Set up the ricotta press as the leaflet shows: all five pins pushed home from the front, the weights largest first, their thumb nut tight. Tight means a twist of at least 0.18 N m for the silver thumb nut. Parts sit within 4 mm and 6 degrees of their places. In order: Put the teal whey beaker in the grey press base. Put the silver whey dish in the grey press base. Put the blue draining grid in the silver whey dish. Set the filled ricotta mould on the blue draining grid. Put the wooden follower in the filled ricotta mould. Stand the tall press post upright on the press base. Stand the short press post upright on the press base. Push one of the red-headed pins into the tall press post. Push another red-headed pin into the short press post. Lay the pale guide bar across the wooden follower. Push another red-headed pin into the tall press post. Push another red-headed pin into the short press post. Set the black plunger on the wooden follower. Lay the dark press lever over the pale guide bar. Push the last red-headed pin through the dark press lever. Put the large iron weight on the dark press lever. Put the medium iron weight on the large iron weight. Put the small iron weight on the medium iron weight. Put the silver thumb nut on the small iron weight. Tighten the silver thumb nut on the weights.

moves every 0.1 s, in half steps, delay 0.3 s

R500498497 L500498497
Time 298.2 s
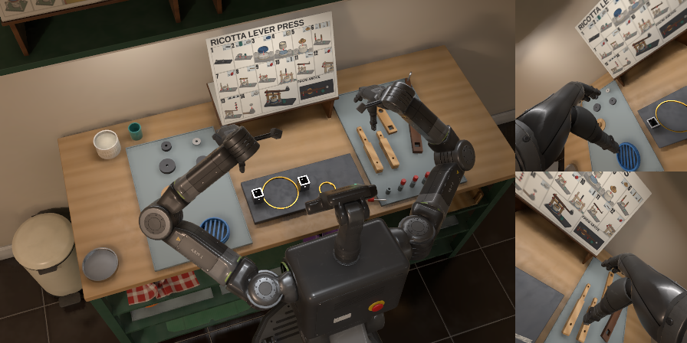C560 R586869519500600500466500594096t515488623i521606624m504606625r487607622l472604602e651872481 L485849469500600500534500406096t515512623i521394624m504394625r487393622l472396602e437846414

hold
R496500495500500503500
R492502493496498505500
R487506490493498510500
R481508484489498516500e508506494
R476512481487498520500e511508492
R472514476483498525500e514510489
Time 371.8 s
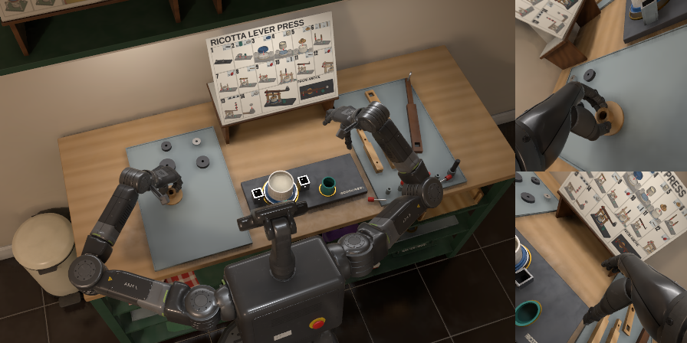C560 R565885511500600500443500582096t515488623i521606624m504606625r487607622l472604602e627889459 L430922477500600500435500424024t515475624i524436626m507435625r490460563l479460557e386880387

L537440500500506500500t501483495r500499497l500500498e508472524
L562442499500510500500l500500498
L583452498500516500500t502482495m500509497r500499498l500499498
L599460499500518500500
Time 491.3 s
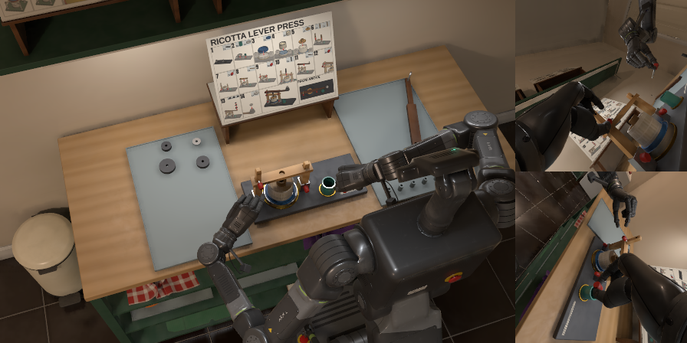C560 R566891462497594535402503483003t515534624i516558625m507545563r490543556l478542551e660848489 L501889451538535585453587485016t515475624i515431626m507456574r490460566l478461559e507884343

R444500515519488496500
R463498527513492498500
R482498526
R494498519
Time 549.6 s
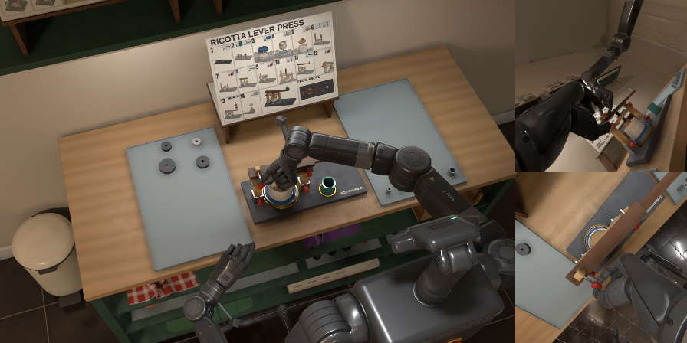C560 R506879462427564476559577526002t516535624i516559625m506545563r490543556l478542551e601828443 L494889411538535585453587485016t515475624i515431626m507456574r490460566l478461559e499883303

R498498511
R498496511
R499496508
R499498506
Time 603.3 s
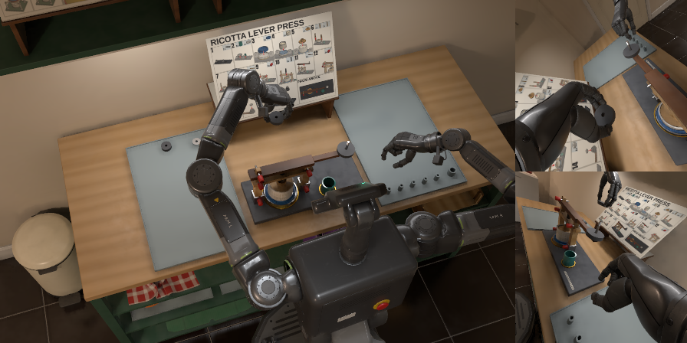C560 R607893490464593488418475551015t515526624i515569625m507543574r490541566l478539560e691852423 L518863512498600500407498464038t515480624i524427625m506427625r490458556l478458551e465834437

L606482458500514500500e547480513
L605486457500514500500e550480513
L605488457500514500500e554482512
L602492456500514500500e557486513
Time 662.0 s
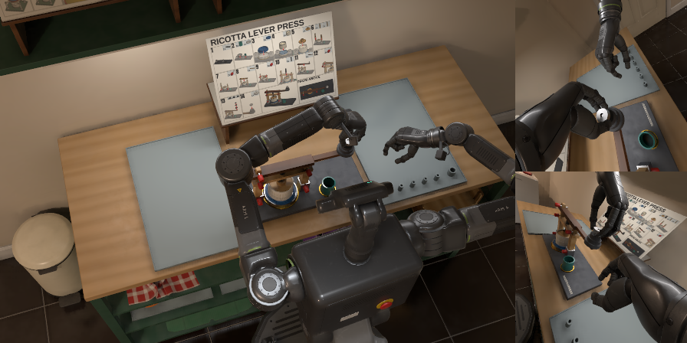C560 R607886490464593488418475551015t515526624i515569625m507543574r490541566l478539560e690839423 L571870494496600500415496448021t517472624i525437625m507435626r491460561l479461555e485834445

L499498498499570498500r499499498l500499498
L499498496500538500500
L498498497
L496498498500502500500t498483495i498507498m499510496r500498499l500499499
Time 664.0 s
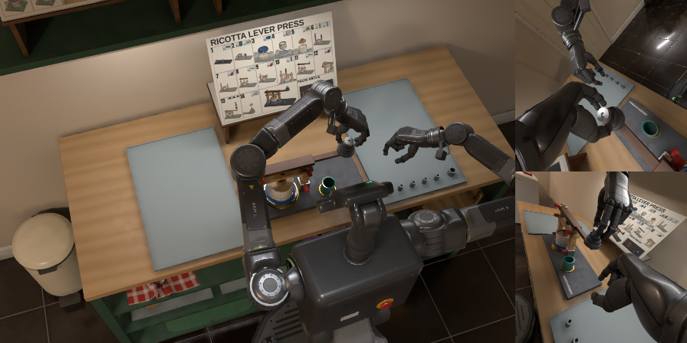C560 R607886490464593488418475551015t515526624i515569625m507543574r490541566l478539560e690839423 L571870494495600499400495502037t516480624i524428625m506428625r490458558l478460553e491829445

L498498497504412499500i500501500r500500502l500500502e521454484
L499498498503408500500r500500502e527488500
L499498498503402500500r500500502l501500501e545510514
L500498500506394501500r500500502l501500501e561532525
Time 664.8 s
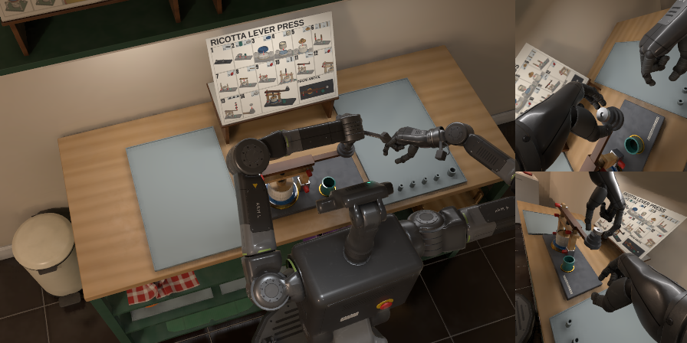C560 R607886490464593488418475551015t515526624i515569625m507543574r490541566l478539560e690839423 L571870494496600498475497403038t515480625i524428625m506427626r490460565l479460558e495813440

L496500495500472503500
hold
L496498498
hold
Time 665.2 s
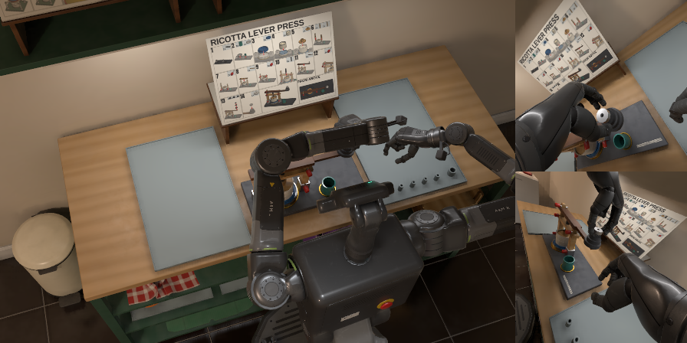C560 R607886490464593488418475551015t515526624i515569625m507543574r490541566l478539560e690839423 L571870494497600500543501410038t515480625i524428625m506427626r490460566l479461560e508818443

Lt500496500i500503500m500504500
Lt500494500i500505500m500505500
Lt500494500i500505500m500505500
Lt500494500i500505500m500506500
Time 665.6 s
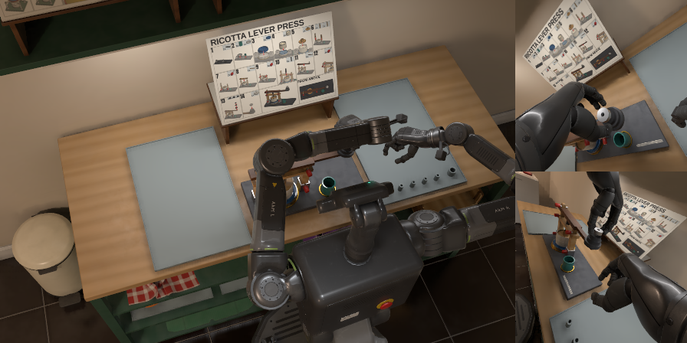C560 R607886490464593488418475551015t515526624i515569625m507543574r490541566l478539560e690839423 L571870494496600499546501411038t515480625i524428625m506427626r490460566l479461560e509818443

L498498497502506499500t500495500i500505500m500505500
L497498500499524498500t499500500i500505500m500503500
L497498500497548500500t500493498i500502499m500503498r500500499
L497500500496578498500t501485495i499505498m500505497r500500497l501499498
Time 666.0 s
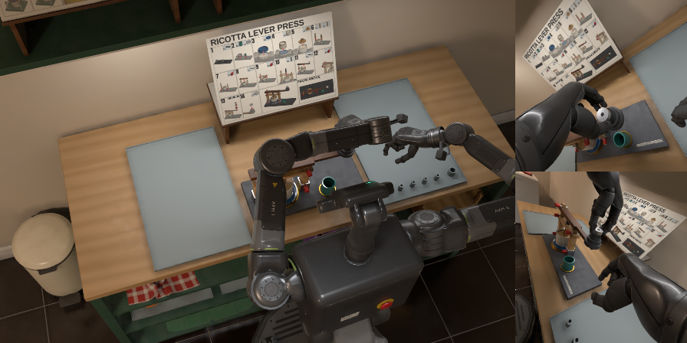C560 R607886490464593488418475551015t515526624i515569625m507543574r490541566l478539560e690839423 L571870494496600499546501411026t515474625i524433626m506433626r490460566l479461560e510818443

L497500500496602498500t501477493i499508497m500508496
L497498500496612498500t501480493m500509496r500500497l501500497e413536500
L497498500496614498500t500481494i498510497m500510496r500500497l500500498e428538501
L499498498496610498500i498510497m500510497r500500497l500500498
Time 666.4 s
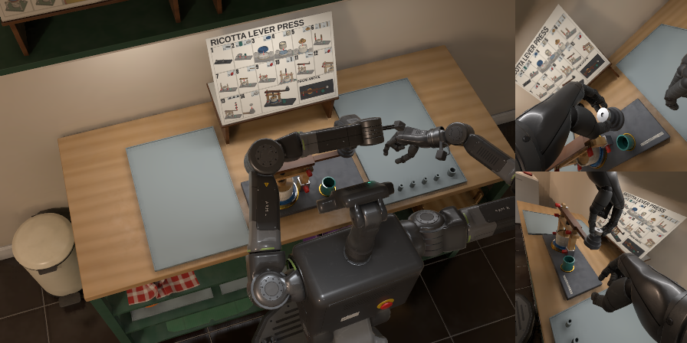C560 R607886490464593488418475551015t515526624i515569625m507543574r490541566l478539560e690839423 L571870494496600499516499401023t516472624i524435625m506434625r490460565l479461559e501819444

L500498500496604498500r500500497l500500498e472554506
L500498500496602498500e493548508
L500498500496600498500r500499497l500499498
L499498498496602498500e541532515
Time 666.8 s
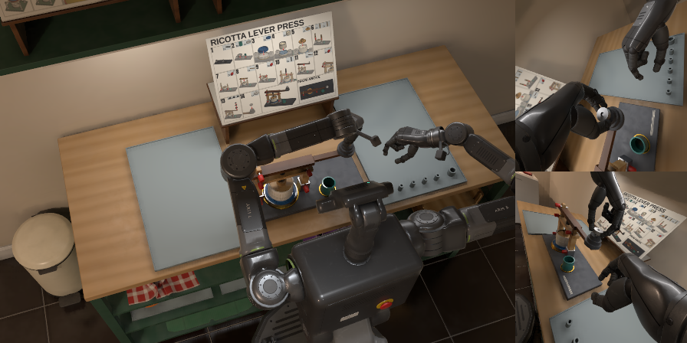C560 R607886490464593488418475551015t515526624i515569625m507543574r490541566l478539560e690839423 L571870494495600499443496418021t516471624i524435625m506435625r490460561l479460556e486827444

L499500498496604498500r500499498l500499498e562514513
L499498498496602498500e582492509
L499498498496588498500r500499498l500499498e591482505
L499498498499566498500
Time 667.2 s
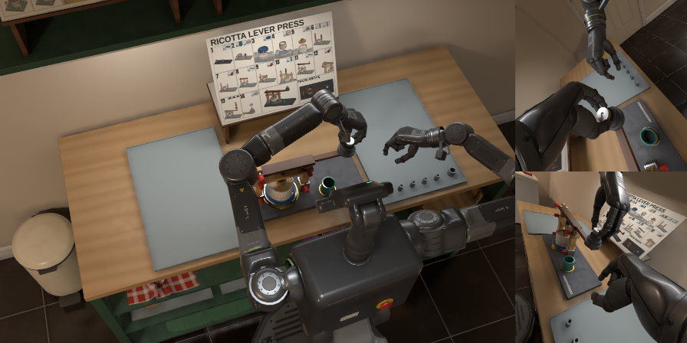C560 R607886490464593488418475551015t515526624i515569625m507543574r490541566l478539560e690839423 L571870494495600499404495474021t516471624i524435625m506435625r490459558l478460553e488836446

L498498497500536500500
Lr499499500
hold
hold
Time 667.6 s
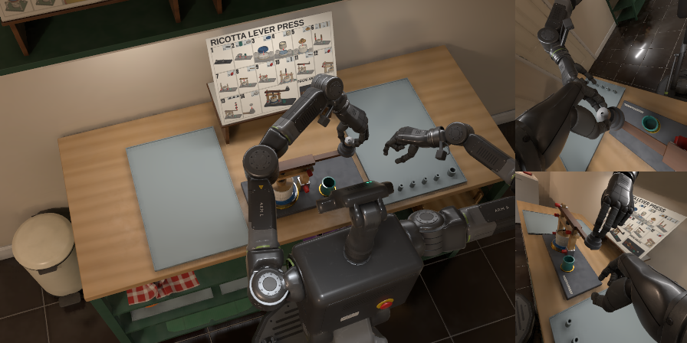C560 R607886490464593488418475551015t515526624i515569625m507543574r490541566l478539560e690839423 L571870495496600499406497534021t516471624i524435625m506435625r490458556l478458551e504834448

L499498498
Lt499484495i499508498m500508497
Lt500493498i500503499m500503499
L498498497503498500500t500501500i500499500m500499500
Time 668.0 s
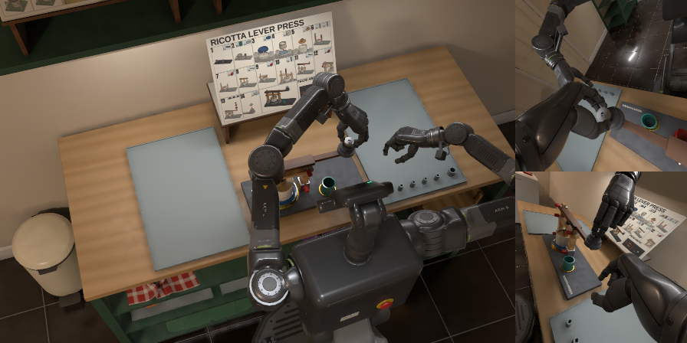C560 R607886490465593488418475551015t515526624i515569625m507543574r490541566l478539560e690839423 L571870494496600499408497539021t516471624i524435625m506435625r490457556l478458551e506834448

Lt500501500
Lt500501500i500498500m500498500
L499498498500482500500t500501500i500498500m500498500
L499498498501458502500t500504500i500495500m500495500
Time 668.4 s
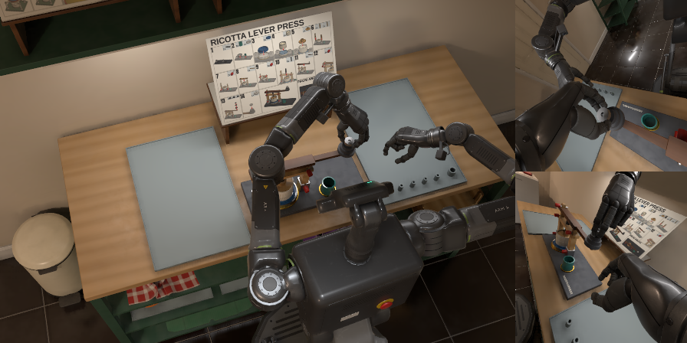C560 R607886490464593488418475551015t515526624i515569625m507543574r490541566l478539560e690839423 L571870494496600499408496538023t516473624i524434625m506434625r490457556l478458551e505834448

L496498498503428500500t499506500i500495500m500495500r500502504l500501501e424478492
L496496498506404501500t499504500r500501504l501502505
L498496497504396499500t499502500r500500505l500501504
L501496494504400499500r500501505l500501503e465416469
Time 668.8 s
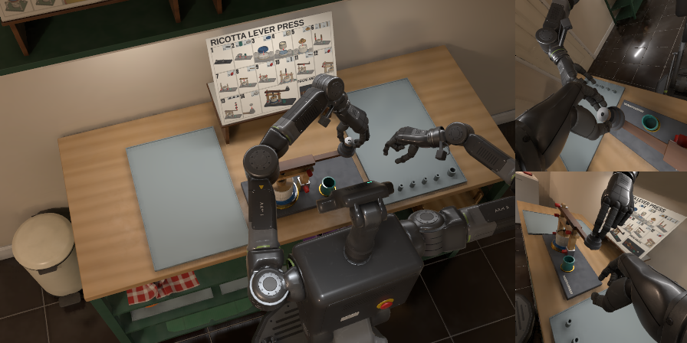C560 R607886490464593488418475551015t515526624i515569625m507543574r490541566l478539560e690839423 L571870494495600500405496530027t516474624i524432625m506432625r490457556l478458551e500834447

L502498496504404499500r500501505l501502503
L500498497504408499500r500501503l501501503e510418470
L499498498504408499500r500500502e521454484
L499498498504406499500l500500501e530486500
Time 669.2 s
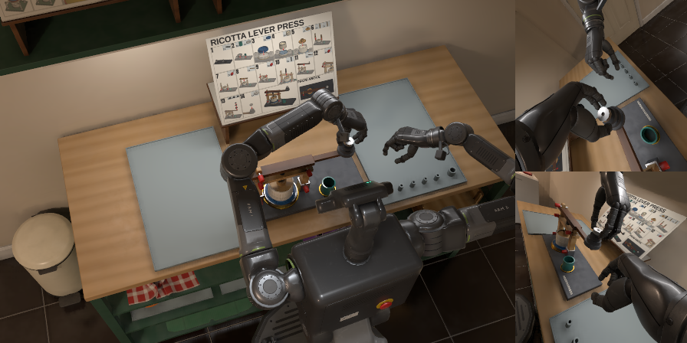C560 R607886490464593488418475551015t515526624i515569625m507543574r490541566l478539560e690839423 L571870494494600499408495460037t515479624i524427625m506427625r490459562l478460555e487823443

L499498498504400499500l500500501e545510514
L500498500504394499500l500500501e561532525
L498498501506388501500e580542528
L499498498504396502500
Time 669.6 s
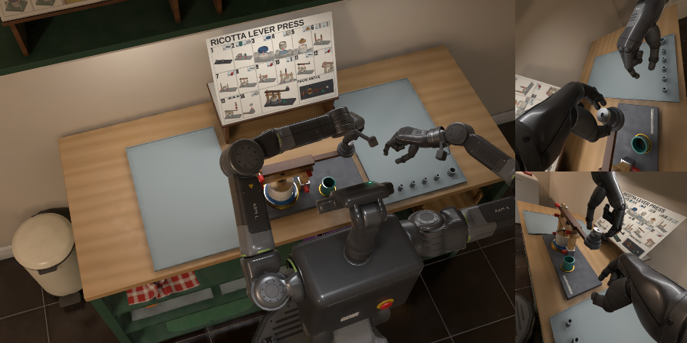C560 R607886490464593488418475551015t515526624i515569625m507543574r490541566l478539560e690839423 L571870494495600499444496418037t515479624i524427625m506427625r490460565l479461558e490812439

L498498497501410502500
L498496497501440502500
hold
hold
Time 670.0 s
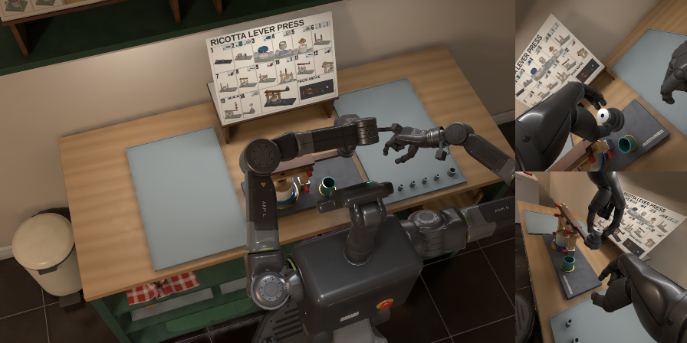C560 R607886490464593488418475551015t515526624i515569625m507543574r490541566l478539560e690839423 L571871495496600499521500402037t515479624i524427625m506427625r490460566l478461559e503817443

hold
hold
Lt500497500i499503500m500504500
Lt500495500i499505500m500505500
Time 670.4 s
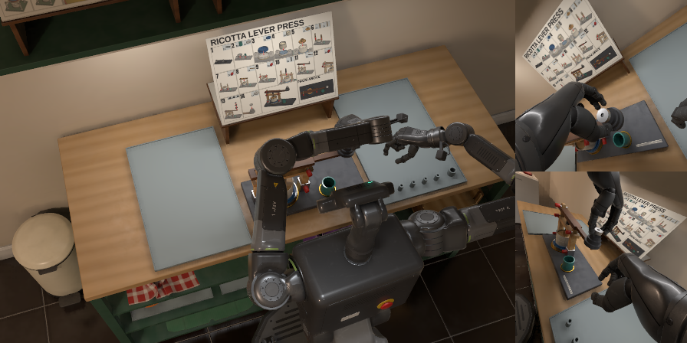C560 R607886490464593488418475551015t515526624i515569625m507543574r490541566l478539560e690839423 L571870494496600499546501411037t515479624i524427625m506427625r490460566l478461559e510817443

L498500497t500495500i500505500m500505500
L496500495500504500500t500496500i500505500m500505500
L498500497500522500500t500496500i500505500m500505500
L499498498499546498500t500501500i500505500m500501500
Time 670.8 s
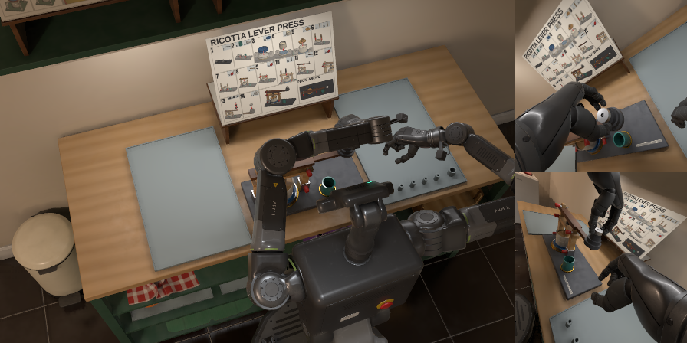C560 R607886490464593488418475551015t515526624i515569625m507543574r490541566l478539560e690839423 L571870494496600499546501411031t515477624i523430625m506431625r490460566l478461559e510817443

L497498500497576500500t500496499i500501500m500502499
L496500498496598498500t500488497i499504499m500505498r500500498l501499499
L497500500496612498500t500480494i499506497m500509496r500500497l501499497
L497498500496616498500t500480494i499509497m500509496e422542498
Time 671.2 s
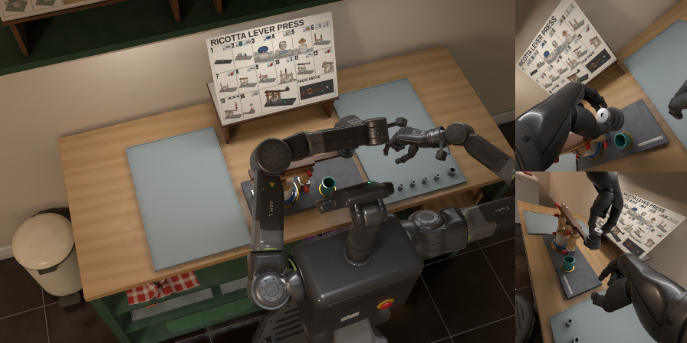C560 R607886490464593488418475551015t515526624i515569625m507543574r490541566l478539560e690839423 L571870494496600499532500405025t516475625i524435626m506434626r490460566l478461559e506818443

L499498498496610498500i499510497m500510496r500500497l501500498e446530498
L500498500496604498500r500500497l501499498
L500498500496600498500l500500498
L498498501495600496500r500500497l500500498
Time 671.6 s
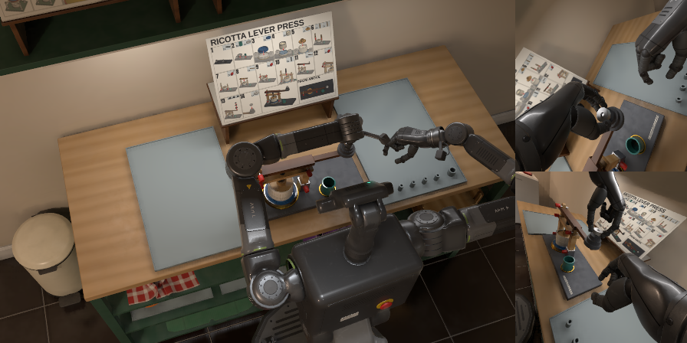C560 R607886490464593488418475551015t515526624i515569625m507543574r490541566l478539560e690839423 L571871494495600499461497408022t516472624i524435625m506435625r490460563l479460557e489824443

L497498500496600498500e538546517
L499498498496604498500t500480494r500499497l500499498e561520515
L500498497496602498500e581494512
L500498497498590497500e589478509
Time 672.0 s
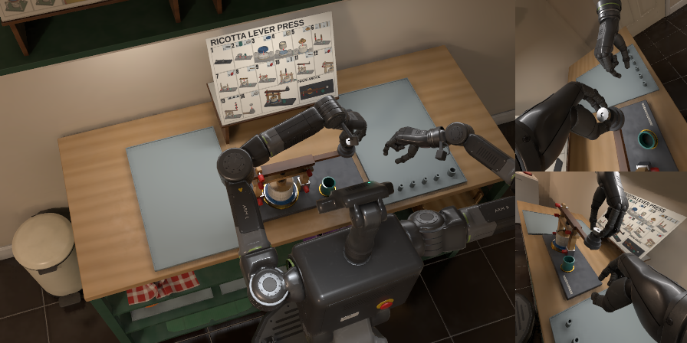C560 R607886490464593488418475551015t515526624i515569625m507543574r490541566l478539560e690838423 L571871494495600499410495456022t516472624i524436625m506435625r490460560l479460554e486834445

L499498498499568498500m499509497r500499498l500499499
L498498497500538500500
hold
hold
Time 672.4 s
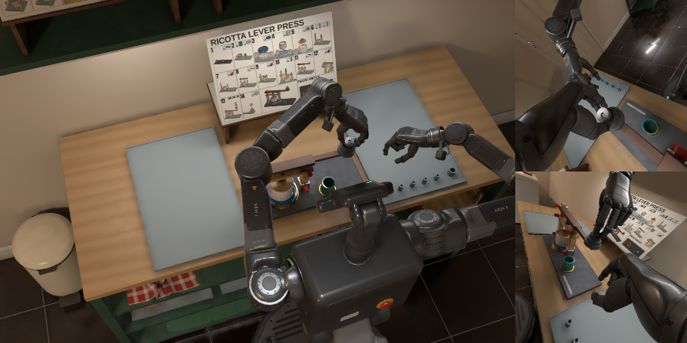C560 R607886490464593488418475551015t515526624i515569625m507543574r490541566l478539560e690839423 L571871494496600499403496522021t516472624i524436625m506435625r490459557l478459552e499835447

hold
hold
L497498500t499483495i498508498m500508497r500499500
L497496500t499492498i499504499m500504499
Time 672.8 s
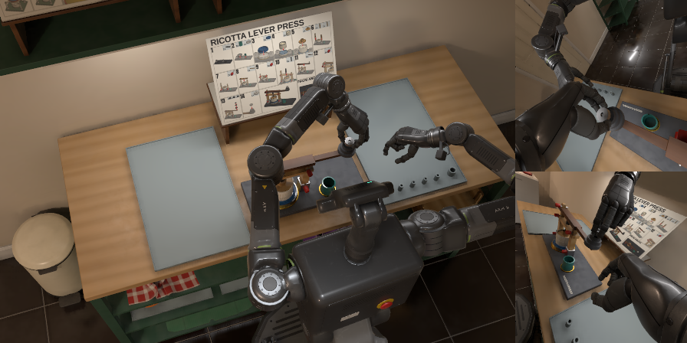C560 R607886490464593488418475551015t515526624i515569625m507543574r490541566l478539560e690839423 L571871494496600499408497538021t516472624i524436625m506435625r490458556l478458551e505835448

Lt500501500i501500500m500499500r500501500
L498498497502496499500i501499500r500501500
L498498497502476499500t500501500i500498500m500498500
L496498498503452500500t500501500i500498500m500498500e441486494
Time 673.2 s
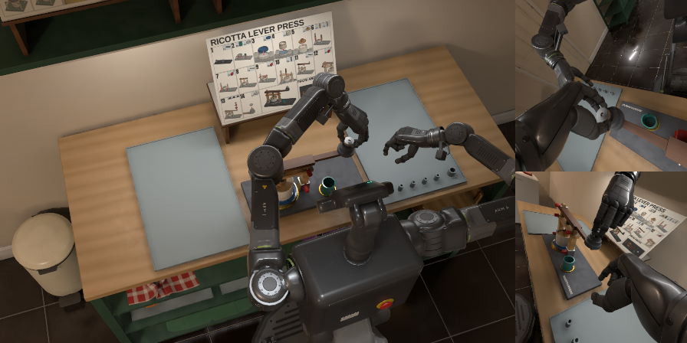C560 R607886490464593488418475551015t515526624i515569625m507543574r490541566l478539560e690839423 L571871494496600499408496538022t516472624i524435625m506435625r490457556l478458551e505835448

L496498498504422502500t500503500i500496500m500496500
L498496497504402502500t500505500i499494500m500494500r500500503l500501501
L500496497504396499500t499504500r500501504l501502505e437430469
L500496497506400498500m501498500r500501507l500501504e471402464
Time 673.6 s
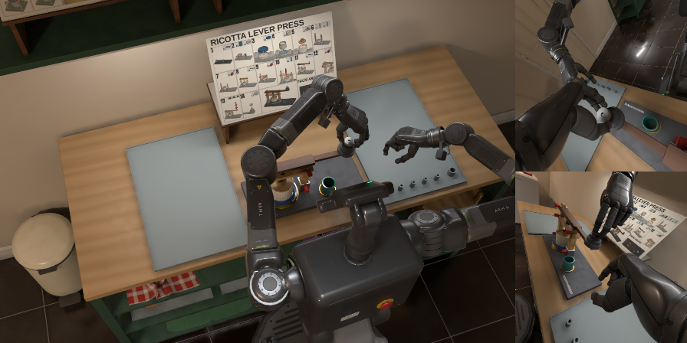C560 R607886490464593488418475551015t515526624i515569625m507543574r490541566l478539560e690839423 L571871494496600500403496523027t516475624i524433625m506433625r490458556l478458551e499834447

L500498497504406499500
L499500496503412498500r500500504l500500502e515428474
L500498497504412499500e522460486
L499498498504408499500r500500502e532492503
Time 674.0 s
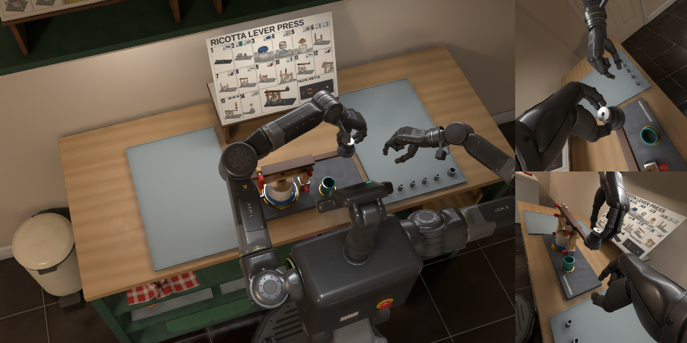C560 R607886490464593488418475551015t515526624i515569625m507543574r490541566l478539560e690838423 L571870494495600500410495456037t516479624i524427625m506427625r490459561l478460555e486820442

L500496500503400500500l500500502e548516517
L498496501504392499500e560538527
L498498501506388501500e580542528
L499498498504396502500l501501501
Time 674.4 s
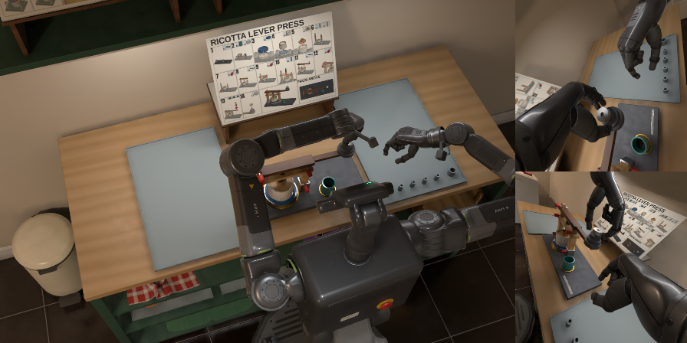C560 R607886490464593488418475551015t515526624i515569625m507543574r490541566l478539560e690839423 L571871494495600499452497412037t515479624i523427625m507427625r490460565l478460557e490810438

L499498496501414502500
L498498497501444502500
hold
hold
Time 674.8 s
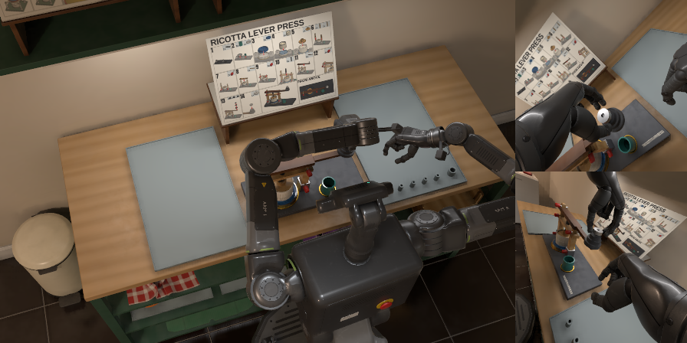C560 R607886490464593488418475551015t515526624i515569625m507543574r490541566l478539560e690839423 L571870495496600499523500403037t515479624i523427625m507427625r490460566l478460559e503817443

hold
hold
Lt500496500i500504500m500504500
Lt500495500i500505500m500505500
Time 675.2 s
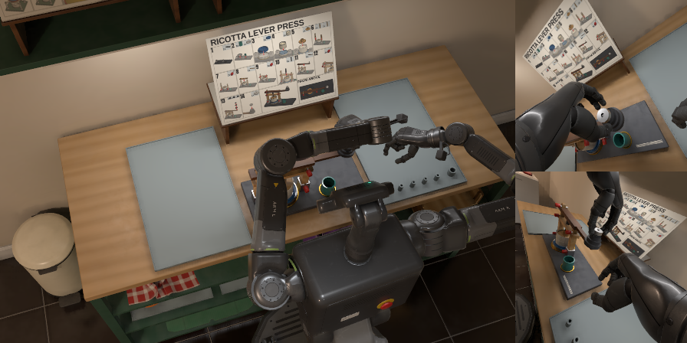C560 R607886490464593488418475551015t515526624i515569625m507543574r490541566l478539560e690839423 L571870494496600499546501411037t515479624i523427625m507427625r490460566l479461559e510817443

L499498496i500505500m500505500
L498498494500504500500t500496500i500505500m500505500
L499498496499522498500t500496500i500505500m500505500
L499498498499546498500t499501500i500505500m500501500
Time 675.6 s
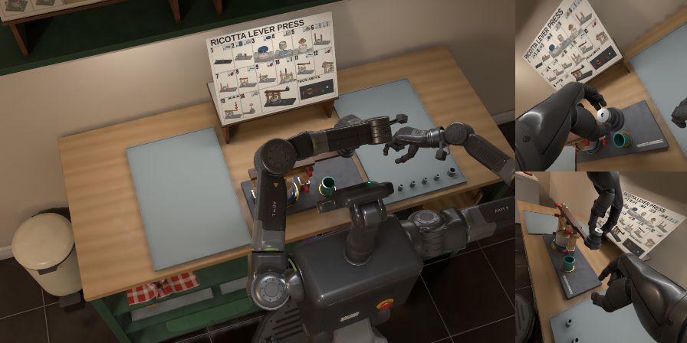C560 R607886490464593488418475551015t515526624i515569625m507543574r490541566l478539560e690839423 L571870494496600499546501411031t515476624i523430625m507431625r490460566l479461559e510817443

L497500500497576500500t500496499i500502499m500502499
L497500500496600498500t500488497i499504498m500505498r500500498l500500498e414520502
L497498500496612498500t501480495i499507498m499509497r500500497
L497498500496614498500t501480494i499509497m499509496l501500497e423540500
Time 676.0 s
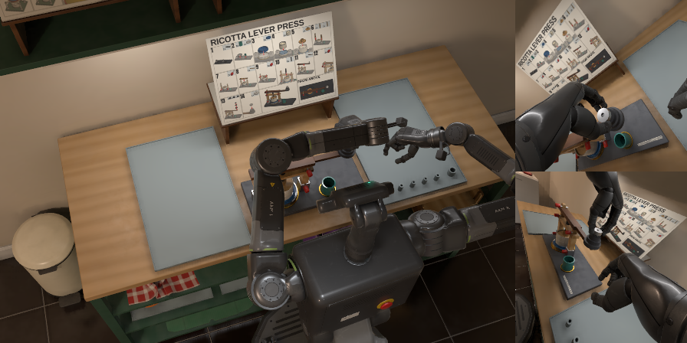C560 R607886490464593488418475551015t515526624i515569625m507543574r490541566l478539560e690839423 L571870494496600499532500405025t516475625i524435626m507435626r490460566l479461559e506817443

L497498500496610498500t500481494i499510497m500510496r500500497
L497498500496604498500t500481494m500510496r500500497l501499497e465556506
L497498500496600498500
L498498501496598498500r500500497l500500498e511548512
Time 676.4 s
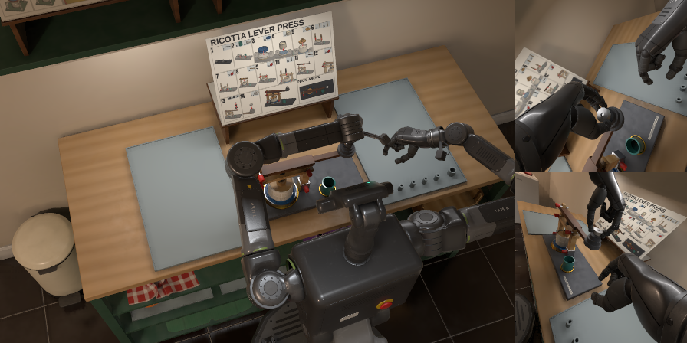C560 R607886490464593488418475551015t515526624i515569625m507543574r490541566l478539560e690839423 L571871494495600499470498405022t516472624i524435625m506435625r490460564l479461558e489823443

L498498501496598498500l500500498
L499498498496604498500t499481494r499500497l500500498e559530516
L499500496496604498500e581504515
L500498497496592498500e588478504
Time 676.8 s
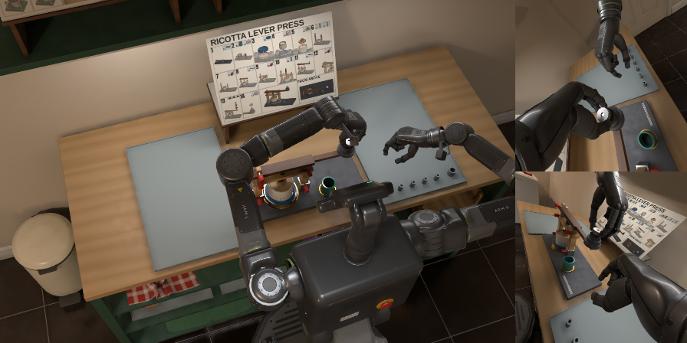C560 R607886490464593488418475551015t515526624i515569625m507543574r490541566l478539560e690839423 L571871494495600499411495455021t517472624i524436625m506435625r491460560l479460554e485833445

L499498498499570498500r500499499l500499499
L499496498500538500500e554486499
L498498497500514500500
Lr500498499l500499499
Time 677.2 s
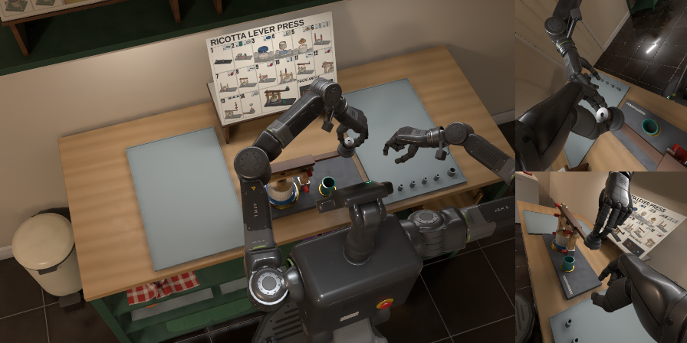C560 R607886490464593488418475551015t515526624i515569625m507543574r490541566l478539560e690839423 L571871494496600499402496522021t516472624i524436625m506435625r490460558l479460552e499835447

hold
hold
hold
Lt499487497i499506499m500506498
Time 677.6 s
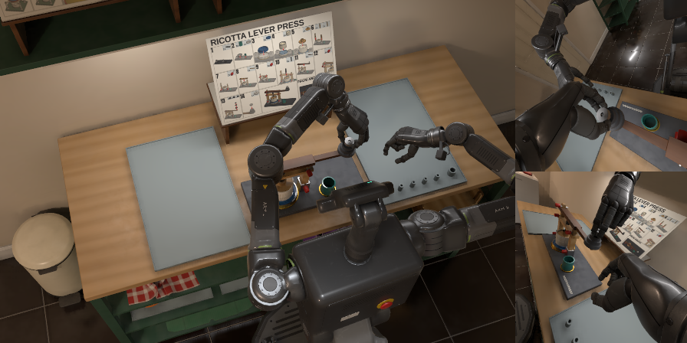C560 R607886490464593488418475551015t515526624i515569625m507543574r490541566l478539560e690839423 L571871494496600499408497538021t516472624i524436625m506435625r490459557l478459551e505834447

L499496498t500497500i500501500m500502500
Lt500501500i500499500m500499500
L497498500503496500500t500501500i500499500m500499500
L498498497503478500500t500501499i500498499m500498499
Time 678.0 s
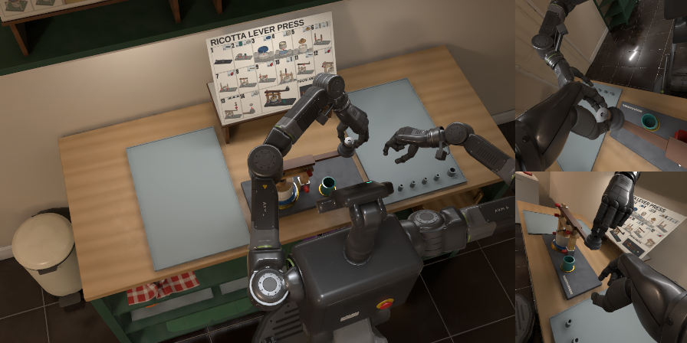C560 R607886490464593488418475551015t515526624i515569625m507543574r490541566l478539560e690839423 L571871494496600499408497538022t516472624i524435625m506435625r490458556l478458551e505834447

L498498497503452500500t500502500i500497500m500497500
L496498498503422500500t499505500i500494500m500494500r500501502l500501501
L496496498503402500500r500503503l501502505e422448478
L498496497504396499500t499503500r500502506l500501504
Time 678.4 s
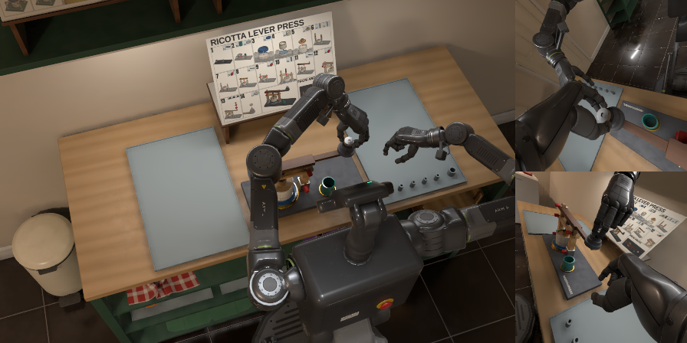C560 R607886490464593488418475551015t515526624i515569625m507543574r490541566l478539560e690839423 L571871494496600500406496533026t516475624i524434625m506433625r490458556l478458551e503833447

L501496494504400499500r500501504l500501503
L502500496504406499500l500501504
L500498497504412499500r500500502l501501504e518428474
L499498498503412500500r500500502e525460487
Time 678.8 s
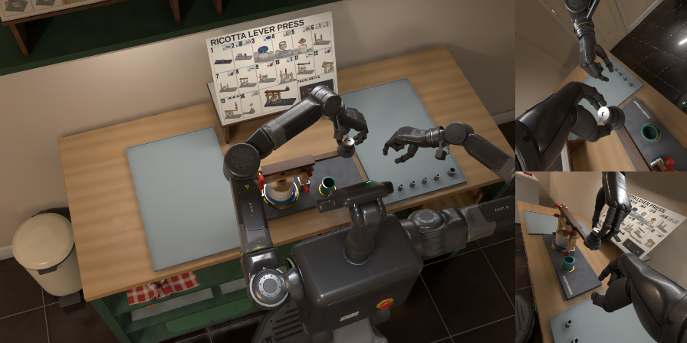C560 R607886490464593488418475551015t515526624i515569625m507543574r490541566l478539560e690838423 L571870495495600499404495473036t515479624i524428625m506428625r490460560l478460554e488824443

L499498498503408500500r500500502e532494503
L498496501504400499500r500500502l500500501e545516517
L499498498506394501500r500500502e559536526
L500498500506388501500e581536525
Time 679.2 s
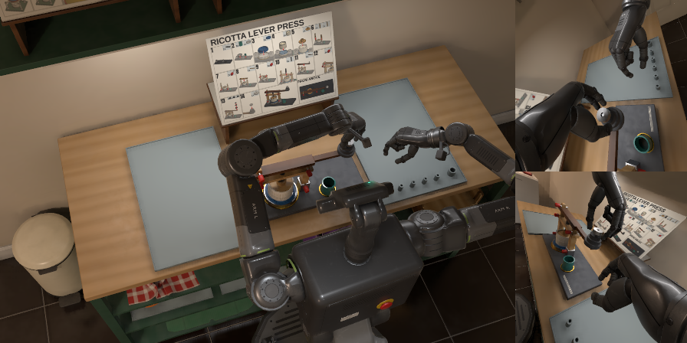C560 R607886490464593488418475551015t515526624i515569625m507543574r490541566l478539560e690839423 L571871494495600499438496421037t515480624i524428625m506427625r490460563l479461559e489811438

L499498498504398502500e587534520
L499498498503414500500
L498498497501444502500
L496498498501474502500
